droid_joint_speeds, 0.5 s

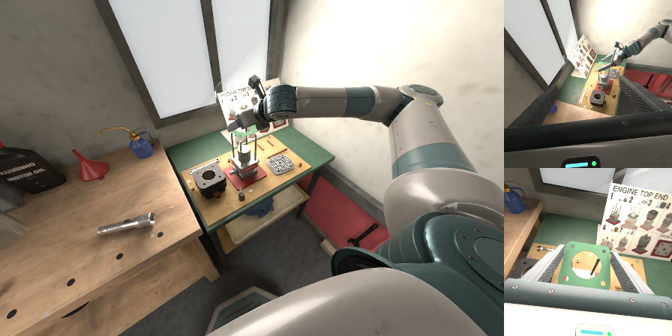R joints 88 57 -85 130 -135 72 69, 662 -232 282, 76 13 -64, 18 -98 0, 97. L joints 100 53 -32 113 -69 89 18, 488 203 650, 47 -71 -53, -84 -55 -1, 128. Torso joints 718. Base. Head -24 47. Camera 128 -32 642, 62 -28 -73, -41 -91 0

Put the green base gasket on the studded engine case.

[-0.03, -0.02, -0.01, 0.01, -0.05, 0.02, 0.04, 0.27, 0.00, 0.00, 0.00, 0.00, 0.00, 0.00, 0.00, 0.00, 0.000, 0.000, 0.000, 0.000, 0.00, 0.00]
